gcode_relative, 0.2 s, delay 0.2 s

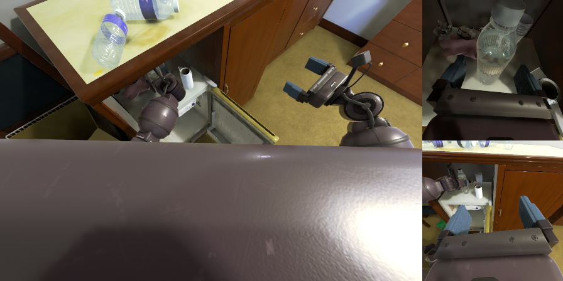R 548 -262 940, 71 70 -8, 70 -68 22, 94. L 714 264 746, 71 61 -35, 65 -76 0, 94. Camera 200 1 1269, 36 1 -93, 3 -100 0

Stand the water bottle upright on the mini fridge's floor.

T1 G91 G1 X0.0 Y0.1 Z0.0
T2 G91 G1 X8.9 Y8.3 Z-0.2 A0.0 B0.0 C0.0 S82.0
